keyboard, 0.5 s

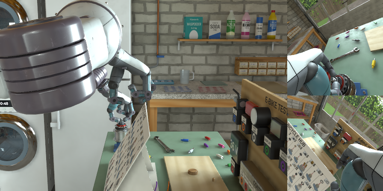R -33 234 962, 0 100 -1, 93 0 38, 25, tips 24 26 133, 25 90 135, 9 54 93. L -101 453 1530, -1 100 0, -87 -1 -50, 8, tips 27 -37 134, 26 -75 137, 9 -56 78. Base. Camera 584, 0 21 98, 100 -1 0

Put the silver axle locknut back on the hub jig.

L> a1 r33 w5 q3 z6 thumb -2 6 0 index -2 -8 0 middle 0 1 7
